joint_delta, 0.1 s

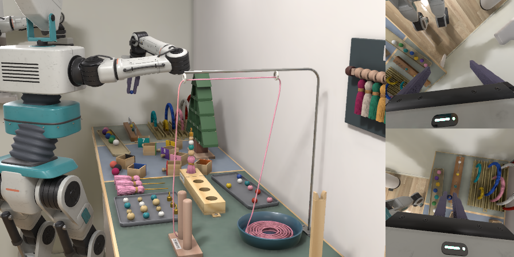R joints 106 69 -85 126 -78 76 22, 416 -197 227, 29 34 -90, 61 -79 -10, 17. L joints 127 40 -102 100 -61 98 -121, 420 180 289, 0 0 -100, 0 100 0, 128. Torso joints 334. Base. Camera -1427 -1182 548, 91 34 -23, 35 -94 0

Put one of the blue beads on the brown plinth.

R491388493425455498521494 L500501500500501500499500 B500500500
